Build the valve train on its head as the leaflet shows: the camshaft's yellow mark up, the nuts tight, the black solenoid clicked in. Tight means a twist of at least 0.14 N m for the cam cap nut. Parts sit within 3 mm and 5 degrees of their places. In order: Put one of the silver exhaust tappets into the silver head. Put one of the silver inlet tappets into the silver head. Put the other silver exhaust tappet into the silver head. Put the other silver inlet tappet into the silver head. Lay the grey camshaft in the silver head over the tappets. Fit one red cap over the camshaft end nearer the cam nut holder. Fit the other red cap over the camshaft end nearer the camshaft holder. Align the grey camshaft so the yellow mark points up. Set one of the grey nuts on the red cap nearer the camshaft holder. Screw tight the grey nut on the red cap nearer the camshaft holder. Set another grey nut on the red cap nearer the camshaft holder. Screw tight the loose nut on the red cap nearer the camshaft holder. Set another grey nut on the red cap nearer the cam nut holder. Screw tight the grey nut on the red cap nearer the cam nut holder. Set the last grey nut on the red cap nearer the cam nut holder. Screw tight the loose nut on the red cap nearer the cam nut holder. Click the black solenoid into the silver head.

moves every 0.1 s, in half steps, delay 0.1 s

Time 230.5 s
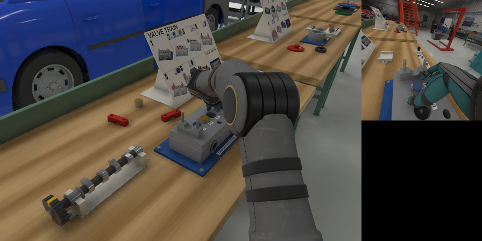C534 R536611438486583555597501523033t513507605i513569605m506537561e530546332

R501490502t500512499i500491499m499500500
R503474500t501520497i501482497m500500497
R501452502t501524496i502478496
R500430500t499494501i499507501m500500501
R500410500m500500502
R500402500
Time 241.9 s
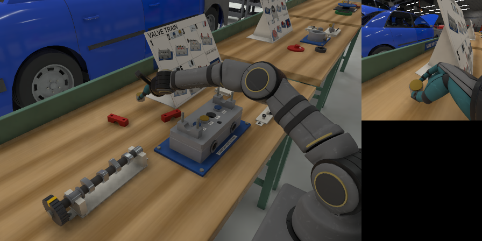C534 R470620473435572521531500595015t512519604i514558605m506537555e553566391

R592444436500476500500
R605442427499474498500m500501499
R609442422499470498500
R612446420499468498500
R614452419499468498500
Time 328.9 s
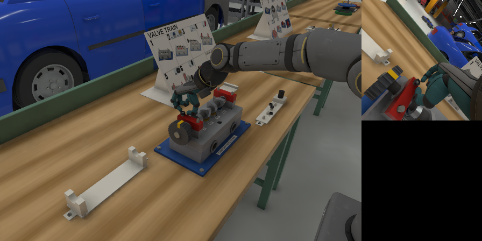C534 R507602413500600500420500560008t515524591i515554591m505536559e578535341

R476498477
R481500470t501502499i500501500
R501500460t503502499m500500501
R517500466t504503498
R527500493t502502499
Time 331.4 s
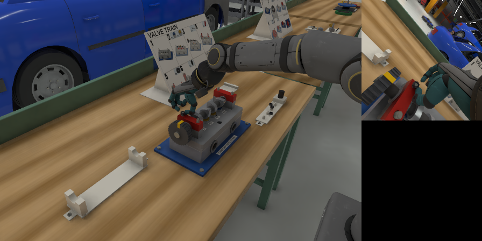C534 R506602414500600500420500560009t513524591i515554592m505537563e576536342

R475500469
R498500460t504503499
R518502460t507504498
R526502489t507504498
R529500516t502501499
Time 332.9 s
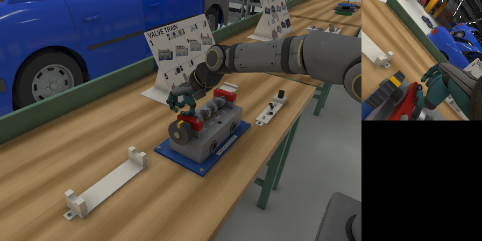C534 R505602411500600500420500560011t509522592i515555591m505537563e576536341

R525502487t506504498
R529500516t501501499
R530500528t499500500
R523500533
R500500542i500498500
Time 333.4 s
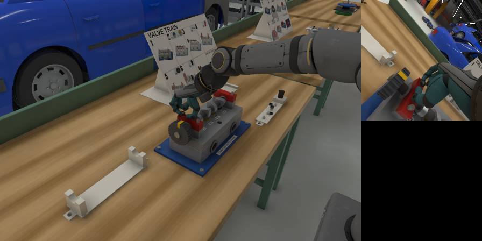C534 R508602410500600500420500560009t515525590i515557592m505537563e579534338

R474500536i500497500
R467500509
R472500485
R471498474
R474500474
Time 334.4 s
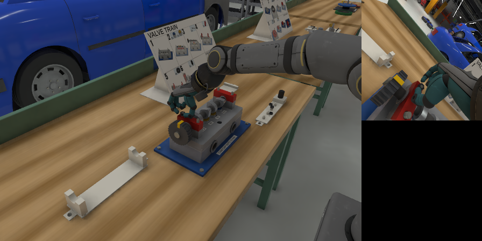C534 R506602410500600500420500560008t516524590i515554592m505537563e577535340

Rt501502499
Rt499501499
hold
Rt498500500
hold
R503500488t498499500
R506500471t498499500
R509500479t499499501
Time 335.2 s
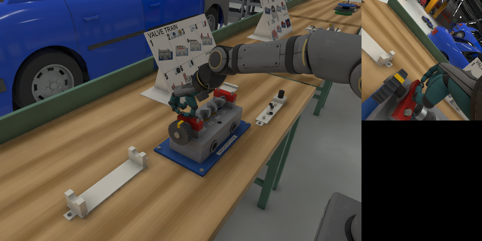C534 R506602410500600500420500560007t516526590i515554592m505537563e578535339

R510500503
R519500523t500499501
R528500529
R515500538
R486500542
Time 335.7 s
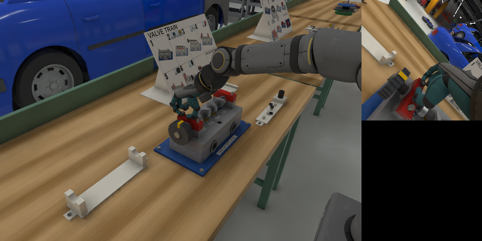C534 R508602409500600500420500560009t514525591i515557592m505537563e580533339

R466500524
R469500498
R473500480e486506483
R470500472
R485500462
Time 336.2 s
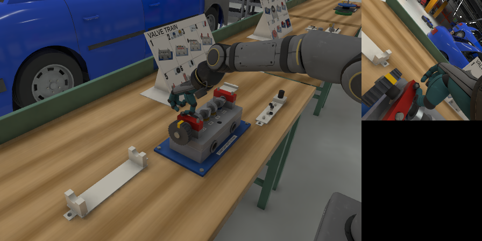C534 R505602413500600500420500560009t512524591i515554592m505537563e576536341

R511500453t506502499
R521502468t509503498
R527502503
R530500525t501500500
R531500529t499500500
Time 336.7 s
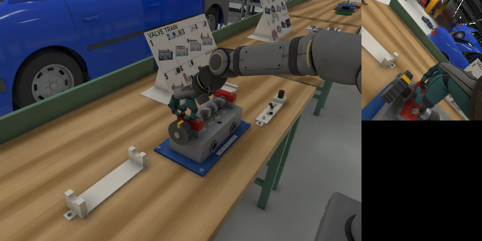C534 R507602407500600500420500560008t516525590i515554592m505537563e579534337

R515500538
R487500544
R467500523
R469500495
R474500477
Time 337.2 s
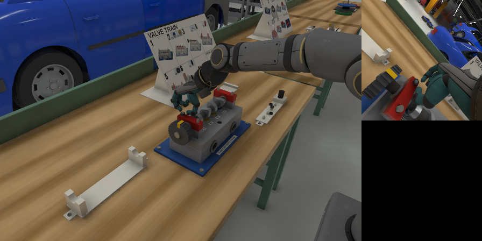C534 R507602414500600500420500560008t515525590i515554592m505537563e577536341

R469500471t501500500
R485500462
R509500454t506502500
R521500470t508503499
R528500505t503502499
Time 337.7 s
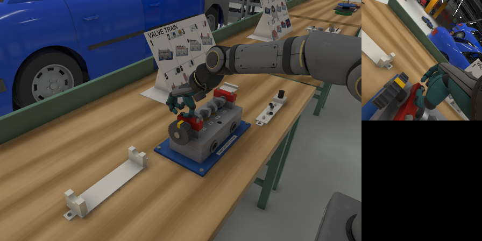C534 R504602409500600500420500560010t513523591i515554592m505537563e577535339

R530500525t500500499
R531500529
R514500537t499499500
R486500542
R467500523e464526511
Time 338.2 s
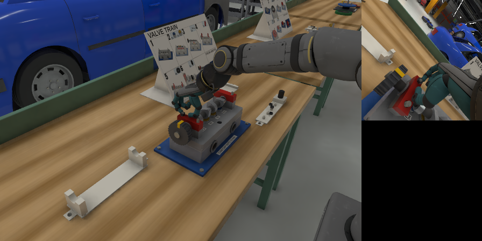C534 R509602411500600500420500560009t515525590i514556592m505537563e580533340

R470500497t499500500
R472500478
R469500471
R486500463
R511500453t507501500
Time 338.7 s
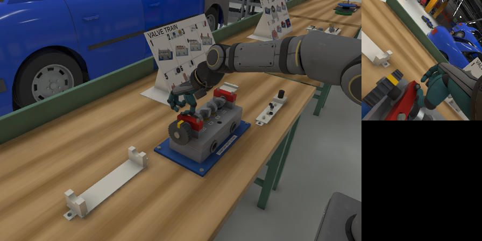C534 R505602413500600500420500560009t509523591i515554592m505537563e575536340

R523500467t509503499
R527502503t505502499
R527500525t501501500
R531500529t499500500
R515500538
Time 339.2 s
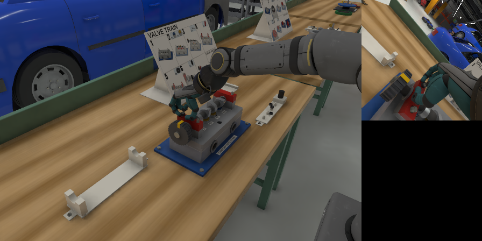C534 R507602408500600500420500560008t516525590i515555592m505537563e579534338

R487500544
R469500525
R469500495
R474500477
R469500471
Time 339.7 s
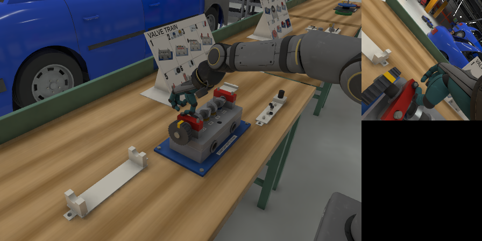C534 R506602414500600500420500560009t514524591i515554592m505537563e576536341

R485500462
R509500451t507501500
R522502465t509502499
R524500500t508502499
R529500526t502501499
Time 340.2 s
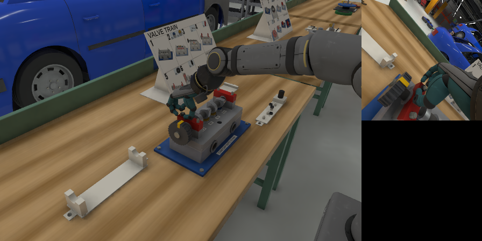C534 R505602407500600500420500560009t514524591i515554592m505537563e579534338

R531500529t499500500
R517500537
R485500540e468526520
R467500523e464526511
R469502498
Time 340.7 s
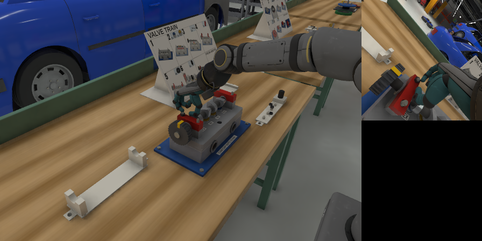C534 R509602413500600500420500560008t515525590i515554592m505537563e578534340

R474500477
R469500471
R485500462t504500500
R512500452t508501500
R523502464t512501500
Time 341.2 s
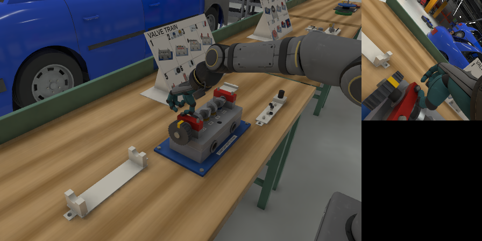C534 R504602412500600501420500560009t505524591i515554592m505537563e575536340

R525502497t510502499
R527500525t501500500
R531500529t498500500
R517500542
R487500544
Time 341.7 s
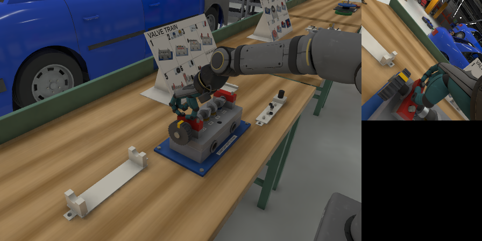C534 R508602409500600501420500559009t516525591i515557592m505537563e579534338

R467500523
R469500495
R474500477
R470500472
R482500478
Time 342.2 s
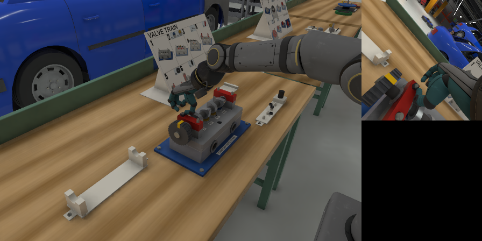C534 R505602413500600500420500560009t511524591i515554592m505537563e576536341

R506500484t508501499
R513502488t510502499
R513502491t511502498
Rt508503498
Rt501501499
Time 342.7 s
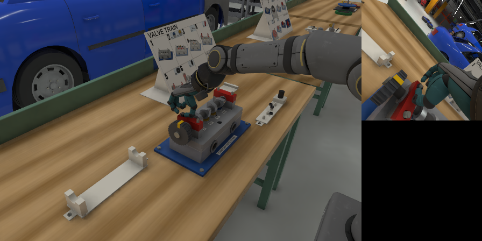C534 R506602410500600500420500560009t515524591i515554592m505537563e577535339

Rt498500501
Rt496499501
hold
hold
R501498502500504500500t500499500i500501500
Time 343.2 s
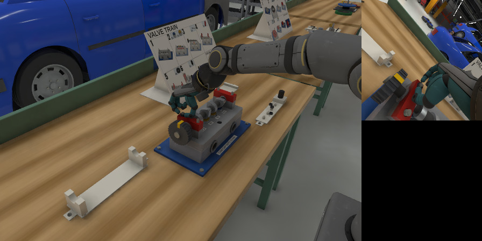C534 R506602410500600500420500560008t515525590i515554592m505537563e578535339

R501498502500508500500t500499500
R500498503500514500500
R500498503500520500500
R498498501500520500500
R500498500500516500500
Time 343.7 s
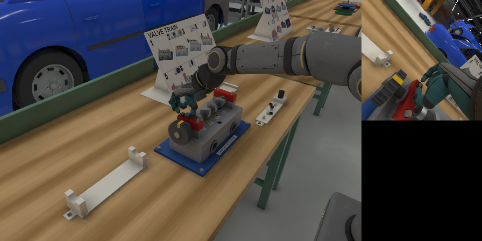C534 R506602411500600500424500565010t515524590i515555592m505537563e577535338

R501500502
hold
hold
hold
R500500500t500503500i500497500
Rt500505500i500495500
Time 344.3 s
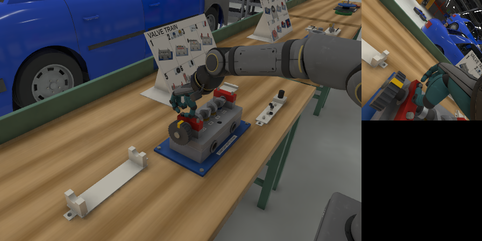C534 R506602411500600500429500570010t515524590i515555592m505537563e576536336

hold
Rt500498500i501495500
Ri501495500
Ri501495500
Rt500502499i500497498
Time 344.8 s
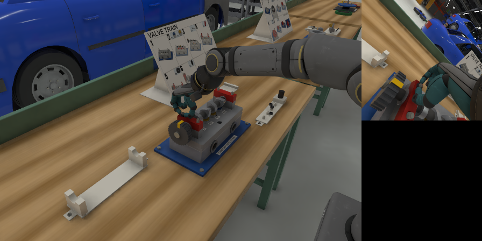C534 R506602411500600500429500570006t514524591i516548592m505537563e576536336

Rt501510496i501492494m500500498
Rt502516493i503487491m500500497
Rt502516492i503486490
Rt502517491i504485490m500500497
Ri504484490m500500497
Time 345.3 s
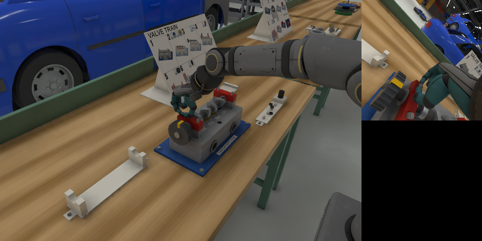C534 R506602411500600500429500570003t515526590i515548591m505537560e575536336

R500500500500508500500e491506487
R500500500500522500500m500500497e481512474
R502500499500536500500
R502500499500544500500
R503500500500548500500m500500498
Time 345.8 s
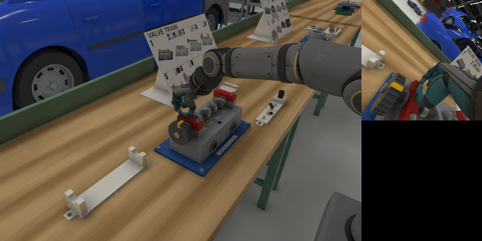C534 R506602411500600500438500579003t514527591i515548592m505537556e573537333

R503500500500548500500
R503500500501548502500
R502500499501548502500m500501498
R502500499501548502500
R503500498500550500500
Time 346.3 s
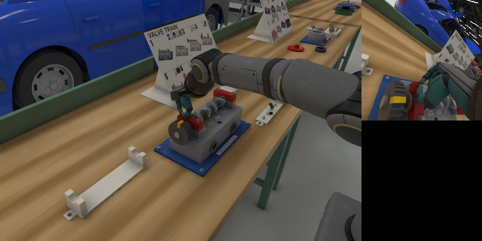C534 R506602411500600500467500594003t513527591i515548592m505537553e566544326

R503500498500550500500
R503500498500548500500
R503500498500548500500
R503502498500548500500
R503502498500550500500
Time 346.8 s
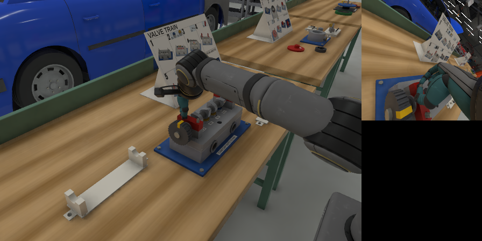C534 R506602411500600500500500600003t512527590i515548592m505538553e560552323

R503502498500550500500
R503502498500550500500
R505502497497548500500
R505502497497540500500
R505502497498528501500t508516491
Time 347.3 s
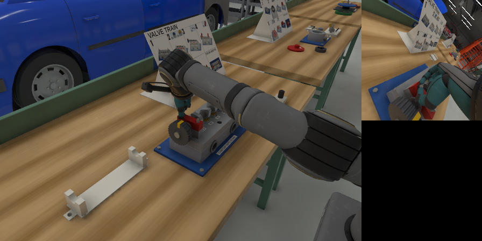C534 R506602411500600500533500594003t510527590i515548593m505538553e555560327

R505502497500514500500
hold
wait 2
R503498500500500500500
Rt509517490i504484489
hold
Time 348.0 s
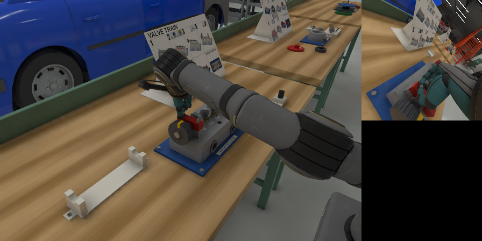C534 R506602411500600501540499592004t510527591i515548593m505538553e554562330

hold
R503498500500500500500
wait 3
Rt506513494i503488493
Rt502504498i501496498
Rt500499500i500501500
Rt499498500i500502500
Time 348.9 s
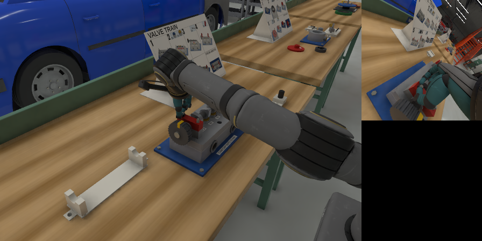C534 R506602411500600501540499592004t513526591i515548593m505538553e554562330

Rt499497500i500503500
R501500502t499497500
Rt500496500i499507499m500499502
Rt501499500i499505499m500500505
Rt502501500m500500505
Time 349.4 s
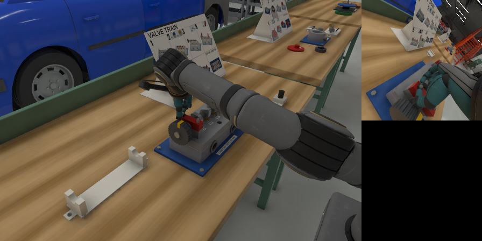C534 R506602411500600501540499592011t512522591i515554592m505537554e554562330

Rt503502500m500500505
Rt502501500m500500505
Rm500499504
hold
hold
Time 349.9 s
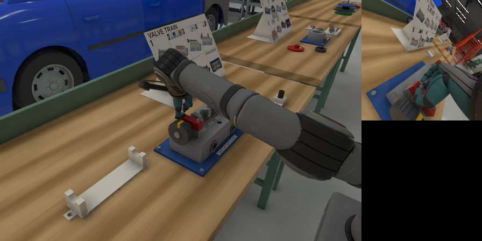C534 R506602411500600501540499592010t514523591i514556592m506536562e554562330

R503492500498502501500t500499500i500501500m500500501
R507482500
R519466506498498501500
R534454517500492500500
R557454535500486500500
R579460549500482500500
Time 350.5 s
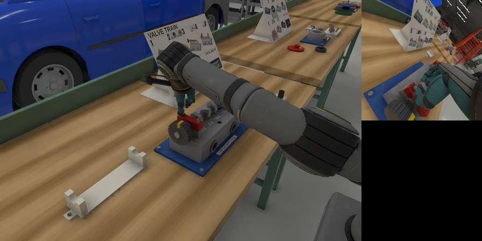C534 R508597411499600500539500592011t514523591i514557592m505536562e555559329

R597472561500476500500
R605482565500470500500
R604490563500468500500
R595496557500470500500e541450510
R579498549502476499500
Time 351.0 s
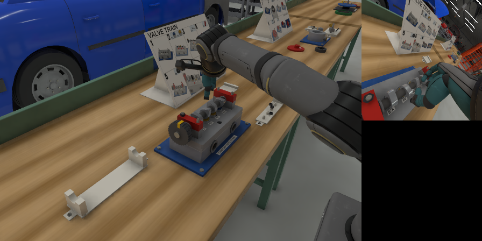C534 R526591423499600500523500597012t514522591i514557592m505536562e563547329

R564498541502480499500
R560500539500482500500
R565504539500480500500
R580510551500476500500
R596514559500472500500
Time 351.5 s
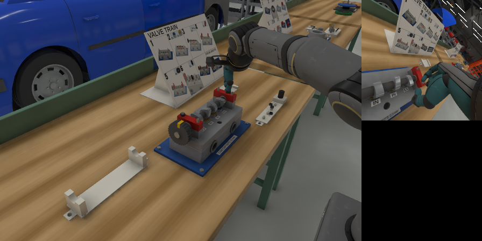C534 R541591432499600500507500600012t514522591i514557592m505536562e570540332

R608524568500470500500
R613532569500468500500
R613542569502466499500
R610550568502464499500
R608558568503464500500
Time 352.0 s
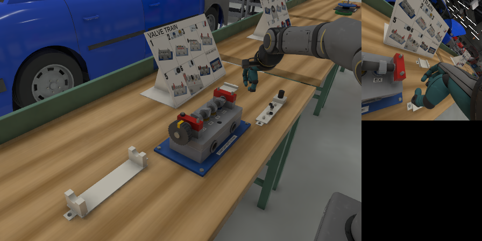C534 R562597445500600499486501599012t514522591i514557592m505536562e582533344

R605564565501466502500e551512584
R601568563501468502500
R596570559501468502500
R583566551501470502500
R569558542501472502500
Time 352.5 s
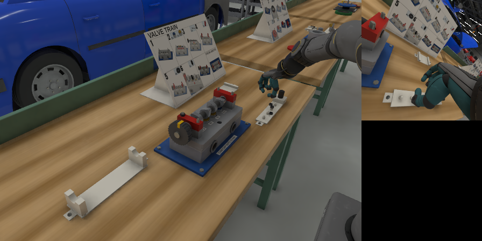C534 R582610458500600499463501593012t514522591i514557592m505536562e593535362

R549556531502476499500
R535558522502482499500
R521552512500488500500
R509540506500492500500
R501524502
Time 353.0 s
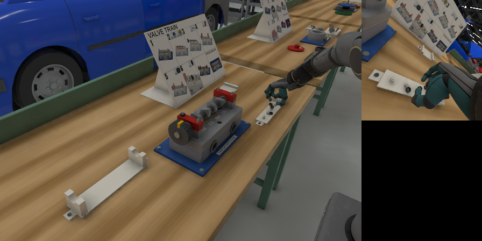C534 R593622464500600500448500586012t514522591i514557592m505536562e599541373

R500512500
R500504500501498502500
hold
hold
hold
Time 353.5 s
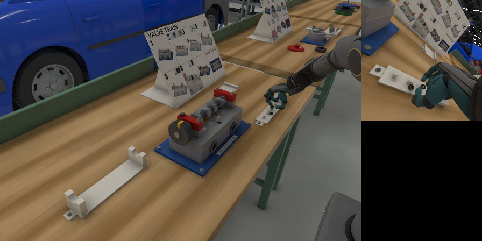C534 R593625464499600500446500584012t514522591i514557592m505536562e599543375

hold
R497506500499500498500
R497514500
R496530498
R495542496499498498500
R495542496
